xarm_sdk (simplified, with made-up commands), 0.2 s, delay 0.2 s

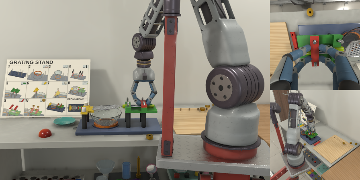R 595 308 960, 0 0 -100, -20 98 0, 20, tips 19 -18 146, 18 18 146, -18 18 146, -18 -18 146. Base. Camera -589 170 1281, 96 14 -22, 15 -99 0
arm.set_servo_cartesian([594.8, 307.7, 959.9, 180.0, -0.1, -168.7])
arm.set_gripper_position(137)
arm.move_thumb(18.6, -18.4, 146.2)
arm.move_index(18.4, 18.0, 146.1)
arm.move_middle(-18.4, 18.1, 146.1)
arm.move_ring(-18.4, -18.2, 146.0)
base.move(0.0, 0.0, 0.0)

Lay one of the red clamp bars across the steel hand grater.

arm.set_servo_cartesian([594.8, 307.8, 958.7, 180.0, -0.1, -168.7])
arm.set_gripper_position(182)
arm.move_thumb(18.6, -22.7, 146.5)
arm.move_index(18.4, 22.3, 146.3)
arm.move_middle(-18.4, 22.5, 146.2)
arm.move_ring(-18.4, -22.5, 146.1)
